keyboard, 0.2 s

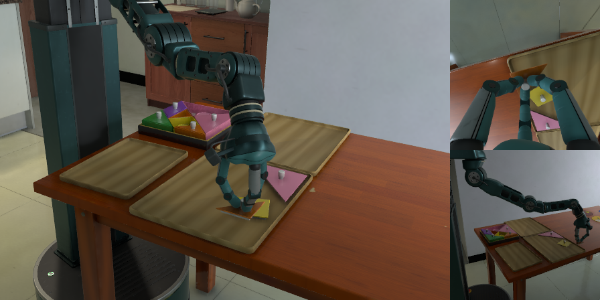R 53 444 774, 0 100 0, -29 0 96, 10, tips 0 -12 152, 12 7 152, -12 7 152. Base. Camera 530, 1 40 92, 100 -4 0

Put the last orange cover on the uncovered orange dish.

> r18 x10 thumb 0 1 -1 index -2 -1 -1 middle 2 -1 -1
